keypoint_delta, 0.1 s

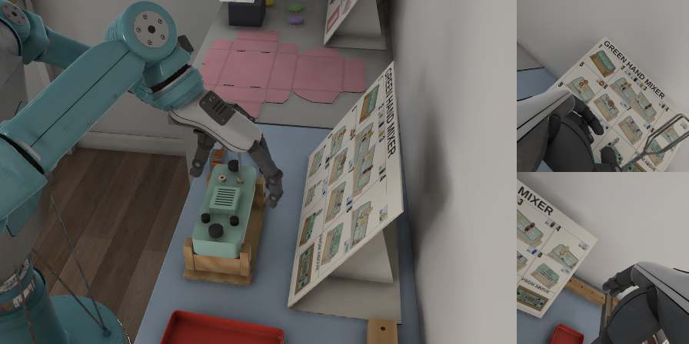R -37 465 523, 0 100 0, 91 0 -42, 96, tips 15 -12 123, 21 106 124, 4 106 125. L -54 608 810, 37 13 -92, -92 -12 -38, 11, tips 18 -28 106, 18 -65 108, 6 -43 74. Base. Camera 768, -1 65 76, 100 1 0

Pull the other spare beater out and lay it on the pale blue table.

R500500500 L505509469497469496506471498t500500500i499500500m500500500 B500500500
